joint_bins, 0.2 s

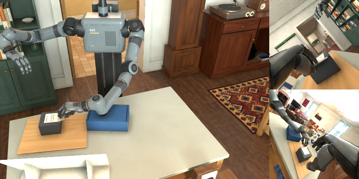R joints -24 65 45 114 120 -75 -46, 433 -427 1083, 25 28 -93, 59 71 38, 56, tips 17 10 124, 27 83 125, 6 83 125, -16 83 121. L joints 47 0 -32 38 -70 48 84, 613 -195 894, 11 -62 -78, -13 77 -63, 5, tips 17 -36 123, 24 -57 125, 6 -58 125, -13 -40 63. Torso joints 665. Base. Camera 1665 204 1829, -81 0 -58, 0 100 1

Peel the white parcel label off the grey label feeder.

128 128 128 128 128 128 128 149 128 128 128 128 128 128 128 128 128 128 128 128 128 128 128 129 128 128 129 0 128 128 128 128 128 128 128 128 128 128 127 128 128 128 128 128
